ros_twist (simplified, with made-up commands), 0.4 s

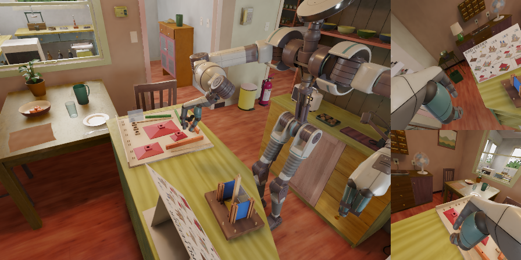R 708 -40 225, 30 17 -94, 56 -83 3, 2, tips 22 42 153, 24 74 155, 9 54 93. L 580 633 348, 0 0 -100, -98 -20 0, 15, tips 21 -33 153, 23 -83 155, 8 -54 93. Base. Camera 1108 766 822, -40 -72 -56, -88 47 2

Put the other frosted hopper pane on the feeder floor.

right_twist: {linear: {x: 0.049, y: -0.235, z: -0.037}, angular: {x: 0.00, y: 0.00, z: -0.41}}
right_gripper: {position: 0.002}
right_thumb: {thumb_x: 0.000, thumb_y: 0.000, thumb_z: 0.000}
right_index: {index_x: 0.000, index_y: 0.000, index_z: 0.000}
right_middle: {middle_x: 0.000, middle_y: 0.000, middle_z: 0.000}
left_twist: {linear: {x: 0.000, y: 0.000, z: 0.000}, angular: {x: 0.00, y: 0.00, z: 0.00}}
left_gripper: {position: 0.015}
left_thumb: {thumb_x: 0.000, thumb_y: 0.000, thumb_z: 0.000}
left_index: {index_x: 0.000, index_y: 0.000, index_z: 0.000}
left_middle: {middle_x: 0.000, middle_y: 0.000, middle_z: 0.000}
cmd_vel: {linear: {x: 0.000, y: 0.000}, angular: {z: 0.000}}
